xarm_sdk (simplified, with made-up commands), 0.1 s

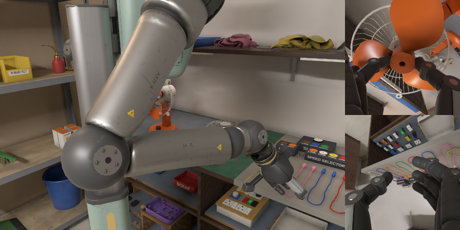R 349 -279 947, 64 0 -77, 0 100 0, 29, tips 0 -24 145, 23 23 147, 0 22 147, -23 23 147. L 171 538 997, 88 48 -7, -39 61 -69, 32, tips 0 26 144, 23 -89 140, 0 -24 146, -23 -78 145. Base. Camera -153 -753 1369, 31 90 -31, 94 -34 -2
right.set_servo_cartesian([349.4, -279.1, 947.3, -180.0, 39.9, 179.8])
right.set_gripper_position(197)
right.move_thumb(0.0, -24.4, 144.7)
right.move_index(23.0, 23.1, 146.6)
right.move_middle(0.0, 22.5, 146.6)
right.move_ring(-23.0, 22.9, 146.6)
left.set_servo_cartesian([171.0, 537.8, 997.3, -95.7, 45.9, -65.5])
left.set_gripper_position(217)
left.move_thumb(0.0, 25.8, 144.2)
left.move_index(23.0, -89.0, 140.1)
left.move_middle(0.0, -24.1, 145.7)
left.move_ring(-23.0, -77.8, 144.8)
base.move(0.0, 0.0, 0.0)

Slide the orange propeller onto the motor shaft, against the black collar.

right.set_servo_cartesian([349.4, -279.1, 947.1, -180.0, 39.8, 179.8])
right.set_gripper_position(201)
right.move_thumb(0.0, -24.5, 144.6)
right.move_middle(0.0, 22.0, 146.5)
right.move_ring(-23.0, 23.1, 146.0)
left.set_servo_cartesian([166.3, 556.6, 1015.9, -86.8, 39.9, -59.4])
left.set_gripper_position(117)
left.move_thumb(0.0, 5.1, 136.4)
left.move_index(23.0, -88.8, 140.4)
left.move_middle(0.0, 6.8, 132.7)
left.move_ring(-23.0, -78.7, 144.6)
base.move(0.0, 0.1, 0.0)
